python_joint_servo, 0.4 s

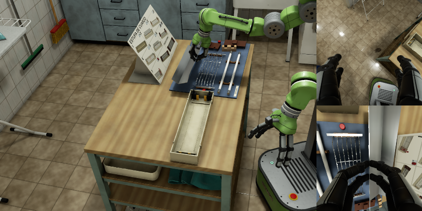R joints 26 -17 64 57 33 -108 39, 501 -408 139, 22 -14 -96, 83 -50 26, 0, tips 18 -4 145, 18 6 145, -18 6 145, -18 -5 145. L joints 30 -21 71 75 52 -124 119, 504 399 274, 43 8 -90, 21 -98 1, 126, tips 18 74 147, 18 -74 147, -18 -74 147, -18 74 147. Torso joints 786. Base. Camera 973 1167 1246, -11 -75 -65, -97 23 -10
right.servo_j([0.451, -0.293, 1.112, 0.997, 0.573, -1.883, 0.688])
right.gripper.move(0.000)
right.move_thumb(0.018, -0.004, 0.145)
right.move_index(0.018, 0.006, 0.145)
right.move_middle(-0.018, 0.006, 0.145)
right.move_ring(-0.018, -0.005, 0.145)
left.servo_j([0.523, -0.368, 1.241, 1.308, 0.907, -2.170, 2.083])
left.gripper.move(0.126)
left.move_thumb(0.018, 0.074, 0.147)
left.move_index(0.018, -0.074, 0.147)
left.move_middle(-0.018, -0.074, 0.147)
left.move_ring(-0.018, 0.074, 0.147)
torso.move(0.786)
base.move(0.000, 0.000, 0.000)

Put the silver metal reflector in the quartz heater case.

right.servo_j([0.200, -0.335, 1.156, 0.987, 0.518, -1.894, 0.926])
right.move_thumb(0.018, 0.024, 0.125)
right.move_index(0.018, -0.034, 0.113)
right.move_middle(-0.018, -0.034, 0.113)
right.move_ring(-0.018, 0.035, 0.114)
left.servo_j([0.524, -0.368, 1.241, 1.308, 0.908, -2.170, 2.082])
